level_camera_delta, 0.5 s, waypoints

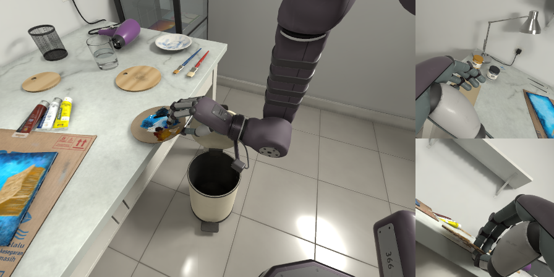R -82 382 367, -80 54 27, -51 -84 17, 2, tips 16 33 138, 21 49 140, 4 51 140, -12 47 136, -28 49 121. L -252 121 -340, -24 53 81, 96 2 27, 114, tips 15 24 137, 21 -109 141, 4 -109 141, -13 -110 136, -28 -111 118. Camera 1148, 1 76 65, 100 -2 0

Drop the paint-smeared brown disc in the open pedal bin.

R571468500495490493498t501512496i500491497m501493497r500497499l500499500 L501500500500500500500
